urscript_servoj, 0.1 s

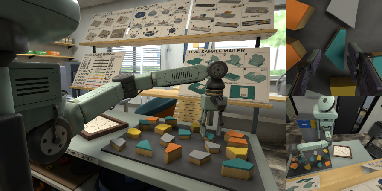R joints -3 103 82 78 78 100 79, 690 -354 53, 0 0 -100, -42 91 0, 49. Torso joints 581. Base. Camera 11 -396 310, 87 45 -18, 46 -89 1
servoj([-0.0486, 1.8062, 1.4346, 1.3558, 1.3654, 1.7510, 1.3714])
rq_move(151)
set_torso([0.581])
set_base([0.000, 0.000, 0.0000])

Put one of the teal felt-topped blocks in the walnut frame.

servoj([-0.0510, 1.7974, 1.4407, 1.3634, 1.3712, 1.7421, 1.3696])
